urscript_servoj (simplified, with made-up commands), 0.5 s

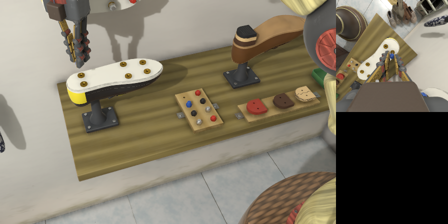R joints -22 31 18 71 0 60 -106, 680 258 232, 0 0 -100, 79 62 0, 14. Torso joints 245. Camera -60 391 787, 61 -32 -72, -45 -89 1
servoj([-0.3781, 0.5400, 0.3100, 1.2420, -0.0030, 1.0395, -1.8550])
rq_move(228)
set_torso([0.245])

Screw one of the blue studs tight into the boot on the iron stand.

servoj([-0.3767, 0.5476, 0.3113, 1.2377, 0.0050, 1.0366, -1.8620])
rq_move(236)
